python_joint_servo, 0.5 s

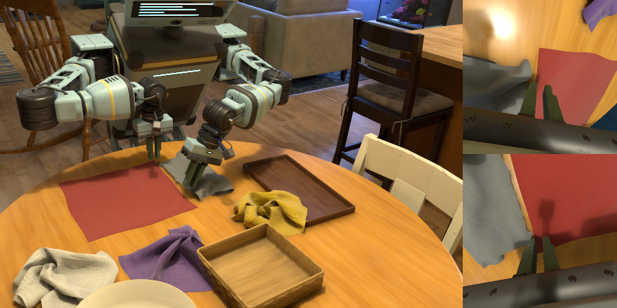R joints 122 45 -88 139 88 -91 94, 349 -156 45, 1 0 -100, 0 -100 0, 12. L joints 120 2 -87 73 94 -68 69, 549 -130 47, 0 -42 -91, 0 -91 42, 12. Torso joints 292. Base. Camera 1532 -611 717, -75 47 -47, 51 86 5
right.servo_j([2.126, 0.781, -1.538, 2.424, 1.544, -1.594, 1.646])
right.gripper.move(0.012)
left.servo_j([2.096, 0.043, -1.527, 1.269, 1.639, -1.179, 1.197])
left.gripper.move(0.012)
torso.move(0.292)
base.move(0.000, 0.000, 0.000)

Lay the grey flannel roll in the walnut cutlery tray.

right.servo_j([2.134, 0.773, -1.530, 2.422, 1.559, -1.600, 1.651])
left.servo_j([2.104, 0.040, -1.521, 1.260, 1.649, -1.197, 1.193])
